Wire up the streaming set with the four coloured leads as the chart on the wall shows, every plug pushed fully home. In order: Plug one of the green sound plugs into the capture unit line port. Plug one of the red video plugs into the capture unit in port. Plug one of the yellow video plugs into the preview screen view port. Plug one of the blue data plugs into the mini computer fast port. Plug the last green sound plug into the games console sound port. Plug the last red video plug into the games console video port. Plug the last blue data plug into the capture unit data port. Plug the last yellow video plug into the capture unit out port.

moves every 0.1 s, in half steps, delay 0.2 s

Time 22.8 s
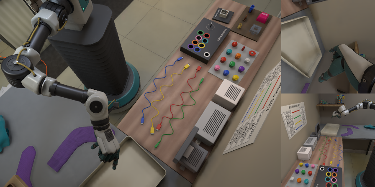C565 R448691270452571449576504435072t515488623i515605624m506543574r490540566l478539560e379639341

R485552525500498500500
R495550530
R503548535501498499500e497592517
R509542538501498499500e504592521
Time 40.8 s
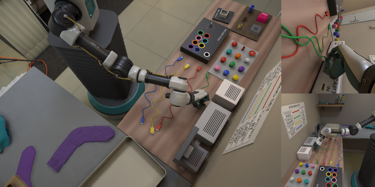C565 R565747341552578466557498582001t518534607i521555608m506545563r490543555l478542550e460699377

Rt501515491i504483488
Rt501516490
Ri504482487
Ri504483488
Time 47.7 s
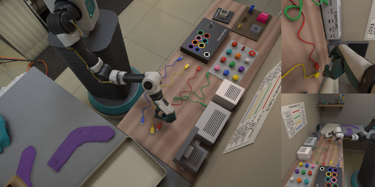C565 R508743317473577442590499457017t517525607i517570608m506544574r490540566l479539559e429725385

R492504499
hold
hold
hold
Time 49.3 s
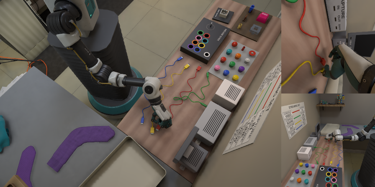C565 R504751314467577445586500449017t517525607i517570608m506544574r490540566l479539559e428726384

R497516500
R498508501
hold
hold
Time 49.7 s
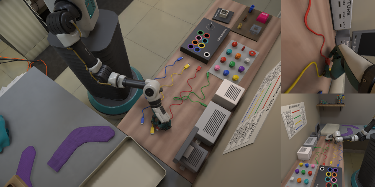C565 R504755313467577445585500448017t517525606i517570608m506544574r490540566l479539559e428726384

Rt501505500i501495500
hold
Ri501495500
R497502503i501495500
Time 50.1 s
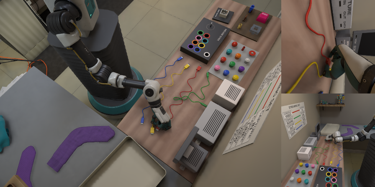C565 R504755313467577445585500448016t517526606i517569608m506544574r490540566l479539559e428726384

Ri500495500
Rt500502500i500495500
Rt501503500i501495500
Rt501501499i501497499
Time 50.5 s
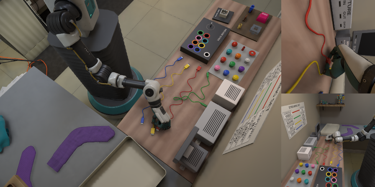C565 R504755313467577445585499448009t517530606i518563608m506544574r490540566l479539559e428726384

R497502503t501505497i501494497m500500497r500501498l500501498
Rt501508496i501491495r500500497l501500497
Rt501509497i502490496m500500497r500500497l501501497
Rm500500497r500500497l501501497
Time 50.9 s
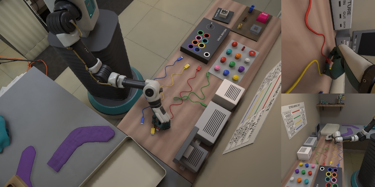C565 R504755313467577445585499448008t517530606i518562607m507544573r490540565l478539559e428726384

Rm500500497r500500497
Rt501509496m500500497r500500497l500500498
Rm500500497r500500497l500500498
hold
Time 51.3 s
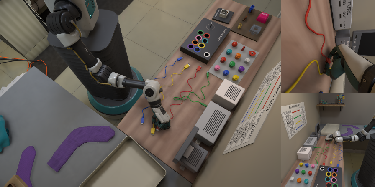C565 R504755313467577445585499448007t518531606i519562608m507544569r490540561l479540555e428726384

R498494504t501513494i502486493m500500497r500501498l500501498
R498480504t502516492i503484491m500500497
R501458504500496500500t502517491i503483490r500501498
R508434506500490500500t501513494i503486493m500501498l500501499
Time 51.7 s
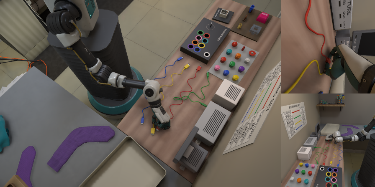C565 R504755313467577445585499448007t518531606i519562608m507544566r490541558l479540553e428726384

R518424511500480500500t500508496i502491496r499501498
R529426518500470500500l500501499
R534434521500462500500r499502499
R535440522500458500500
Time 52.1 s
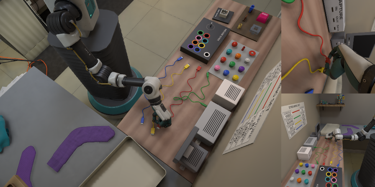C565 R506745314470577443588500453007t518531607i519562608m507545563r490542556l478542551e428725383

R537450521500458500500t500509496i501490495r500501500
R538460522501458502500t500508496i501491495
R538474522503458500500
R538482522502458499500t501509496i502490495
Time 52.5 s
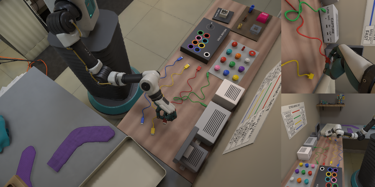C565 R515734318488577437598500481007t517531607i518562608m507545563r490543556l478542551e430724380

R537492521502460499500t501511495i502488494
R538494520500460500500t501512494i503487493
R538496520500458500500t501514493i503485492
R538496520502458499500t501516492i503484491
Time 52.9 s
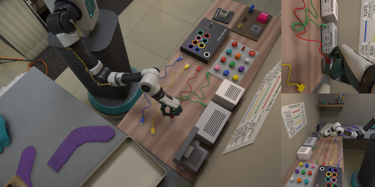C565 R523731322505577437600501509007t518531607i518562608m507545563r490543556l478542551e431722378

R536498519502458499500t502517491i503483490
R537500518502458499500
R538504520503458500500i504483489
R538506520503458500500
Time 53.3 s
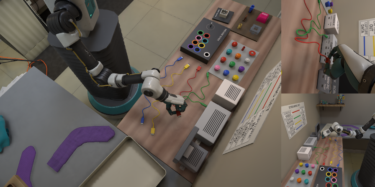C565 R531731325523578441593500537007t518531607i518562608m507545563r490543556l478542551e432719374

R538510520502458499500
R537514518500458500500
R536516517500460500500
R533514516500464500500
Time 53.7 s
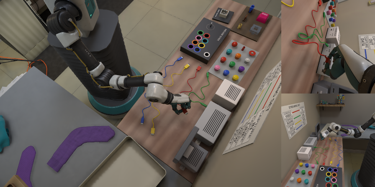C565 R540734329538578451579500561007t518531607i518562608m507545563r490543556l478542551e437715370

R526512515502472499500
R518508511502480499500t501516492i504484491
R509504508500488500500t500511495i502488494
Rt500508496i502491495
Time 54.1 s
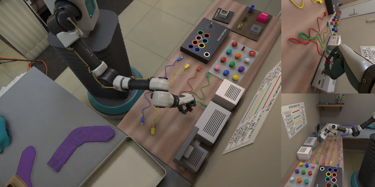C565 R546737332548578461564500577007t518531607i518562608m507545563r490543556l478542551e442711369

R500496503
hold
hold
R503510497502500499500
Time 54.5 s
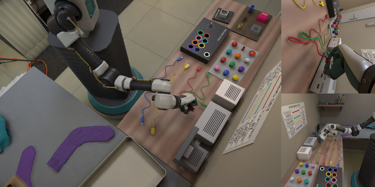C565 R547738332549578462561500579007t517531607i518562608m507545563r490543556l478542551e443710369

R510522494
R516534488502498499500
R521532487
R519528486
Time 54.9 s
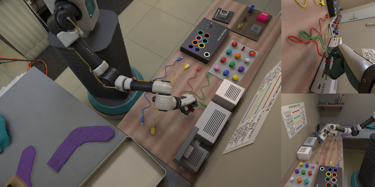C565 R549741331550579463561499579007t517531607i518562608m507545563r490543556l478542551e445709369

R516514488
R510504494
hold
hold
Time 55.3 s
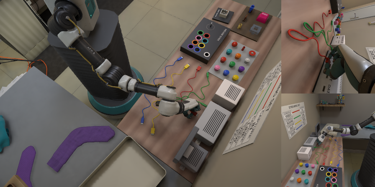C565 R553746328550578464560499580007t517531607i518562608m507545563r490543556l478542551e450705368

hold
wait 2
R503496500
R507496496
R509494495499498498500
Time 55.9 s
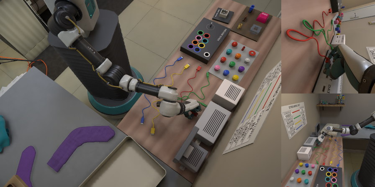C565 R553747328550578463560499580007t517531607i518562608m507545563r490543556l478542551e450705368

R507496496497498497500
R506496498496500495500
R505496496496500495500
Rt500510495i502489494
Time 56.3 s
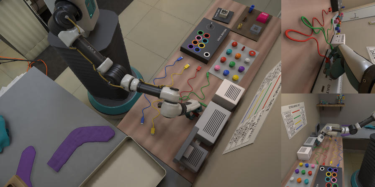C565 R555747327551578463559499580007t518531607i518562608m507545563r490543556l478542551e452703368

Rt499511495i502488494
Rt500513494i503486493
Rt500515492i503484491
Rt500516492i502483490
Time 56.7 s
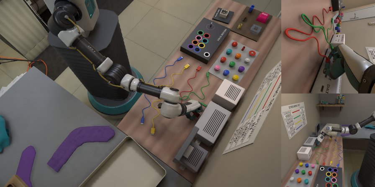C565 R555747327553576463559499581007t518531607i518562608m507545563r490543556l478542551e452702368

Rt501517491
R501496502499500498500
R503496500497500497500
R504496499496500495500
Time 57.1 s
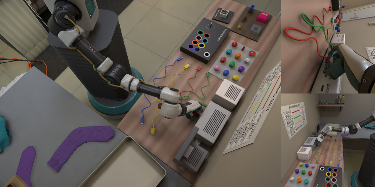C565 R555747326553576462559499581007t518531606i521561608m507545563r490543556l478542551e452702368

R506496498498500494500
R507494496498500494500
R507494496496500495500
R509494495496500495500
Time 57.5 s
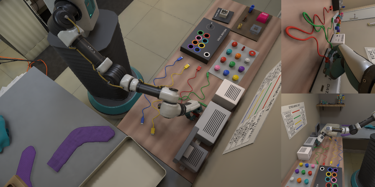C565 R556747326555574461559498581007t518531606i521561608m507545563r490543556l478542551e451703368

R510494494496500495500
R509494492496500495500
R509494492495500494500
hold
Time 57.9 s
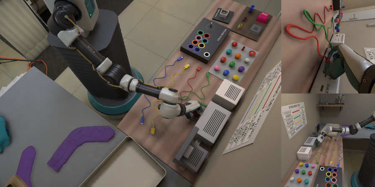C565 R556747326557572460559498581007t519531606i521561608m507545563r490543556l478542551e451703368

R510492494496500495500
R510494494496500495500
R510494494495500494500
R510494494495500494500
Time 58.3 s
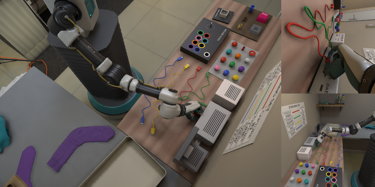C565 R557747325559570459558498581007t519531606i521561608m507545563r490543556l478542551e451703368

R512494492496500495500
R512494489496500495500
R512494489495500494500
R512496489
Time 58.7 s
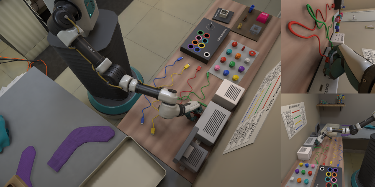C565 R558746325561567458558498581007t519531606i521562608m507545563r490543556l478542551e451704368

R512496489496500495500
R514494488496500495500
hold
hold
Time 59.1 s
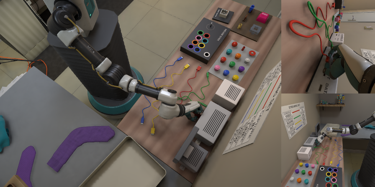C565 R558746325563565457558498582007t519531606i521562608m507545563r490543556l478542551e451704368

hold
hold
R506494495t500513494i500486493
R502496499t500504498i500495498
R498496501t500499500i500501500
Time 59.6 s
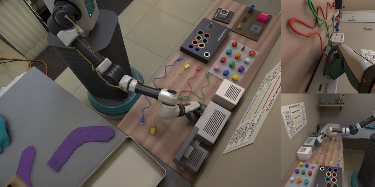C565 R558746324563564457558498582007t519531606i521562608m507545563r490543556l478542551e451704368

R497496505t500496500i500503500
Rt500495500i500504500
R495492507
R492482507t499499500i499502500m500499504r500499502l500499501
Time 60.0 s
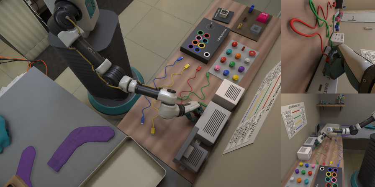C565 R558746324563564456558499582011t519529606i521564607m507545563r490543556l478542551e449705368

R488472508i498501500m500498507r500498506l501497503
R488458508t499500501m500498507r500499504l500498504
R488450508i498501500m500500506r500497504l501498504
R489452509t499500500m500501505r500498504l501500505
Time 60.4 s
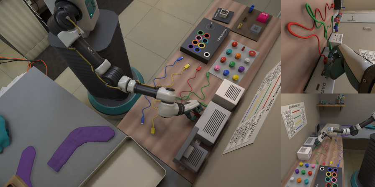C565 R557742325563564456558498582013t518527606i519567607m507543569r490541560l478540554e447708368

R492460507t499500500l501500504
R495474507
Rr500500502l500500502
hold
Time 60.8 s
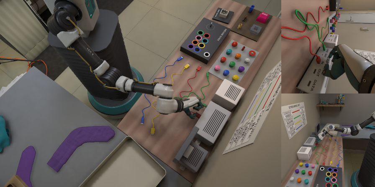C565 R555735326563564456558498582014t517527606i518567607m507544574r490539564l479539558e445708368

Rr500501501
R498496501r500501501
R491494502500502500500t500498500i499502500
R480492501500508500500
R464490502501516502500
R448486501504522502500
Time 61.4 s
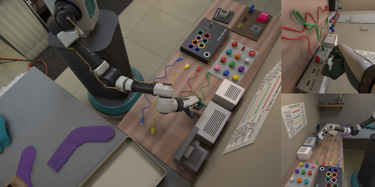C565 R555735326563564456558498581015t517526606i518568607m507544574r490540566l479539560e444709368

R433484500504530502500
R422484496505536503500
R421486492505538503500
R423488488507540502500
